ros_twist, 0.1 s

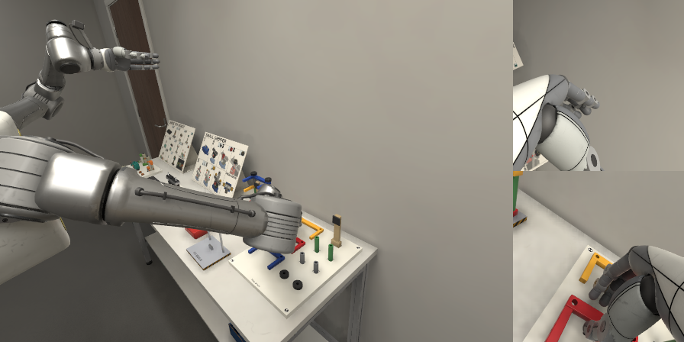R 716 -282 43, 1 5 -100, 96 -27 -1, 28, tips 15 29 134, 25 73 136, 6 73 135, -11 43 71. L 582 132 694, 66 -75 -11, -74 -67 12, 104, tips 9 10 133, 25 -112 135, 6 -113 135, -11 -113 131. Base. Camera 8 -705 684, 72 55 -42, 57 -81 -9

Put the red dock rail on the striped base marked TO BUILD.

right_twist: {linear: {x: -0.001, y: -0.003, z: -0.033}, angular: {x: 0.00, y: 0.00, z: 0.00}}
right_gripper: {position: 0.028}
right_thumb: {thumb_x: 0.000, thumb_y: 0.000, thumb_z: 0.000}
right_index: {index_x: 0.000, index_y: 0.000, index_z: 0.000}
right_middle: {middle_x: 0.000, middle_y: 0.000, middle_z: 0.000}
right_ring: {ring_x: 0.000, ring_y: 0.000, ring_z: 0.000}
left_twist: {linear: {x: 0.000, y: 0.000, z: 0.000}, angular: {x: 0.00, y: 0.00, z: 0.00}}
left_gripper: {position: 0.104}
left_thumb: {thumb_x: 0.000, thumb_y: 0.000, thumb_z: 0.000}
left_index: {index_x: 0.000, index_y: 0.000, index_z: 0.000}
left_middle: {middle_x: 0.000, middle_y: 0.000, middle_z: 0.000}
left_ring: {ring_x: 0.000, ring_y: 0.000, ring_z: 0.000}
cmd_vel: {linear: {x: 0.000, y: 0.000}, angular: {z: 0.00}}
